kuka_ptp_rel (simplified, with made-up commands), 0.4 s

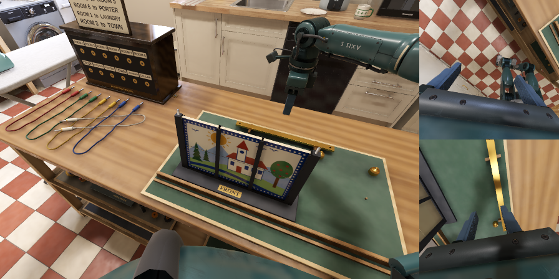R joints 96 45 -102 65 -83 85 -37, 570 -354 966, -1 0 -100, 83 -56 -1, 47. L joints 10 119 5 119 123 -89 28, 315 372 1135, 0 0 -100, 0 -100 0, 110. Torso joints 406. Base. Head -11 45. Camera 109 -16 1336, 69 -13 -71, -19 -98 0

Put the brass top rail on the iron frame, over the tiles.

R: PTP_REL {A1 -8.94, A2 -4.30, A3 0.10, A4 -12.96, A5 -0.17, A6 -7.11, A7 -8.38}
L: PTP_REL {A1 0.07, A2 -0.02, A3 -0.04, A4 0.03, A5 0.00, A6 -0.01, A7 0.01}
